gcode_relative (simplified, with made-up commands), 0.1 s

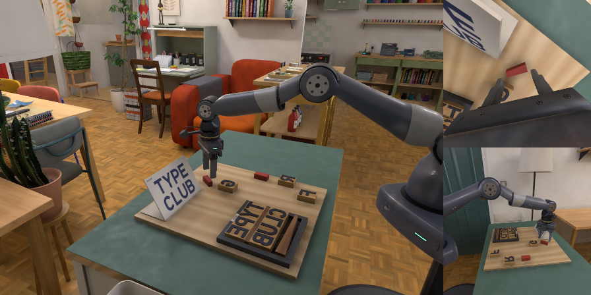R 624 -354 67, 0 0 -100, 18 -98 0, 60. Base. Camera 781 550 540, -20 -90 -39, -98 21 2

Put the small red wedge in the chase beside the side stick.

G91 G1 X-0.1 Y0.2 Z-7.8 A0.0 B-0.2 C0.3 S59.9
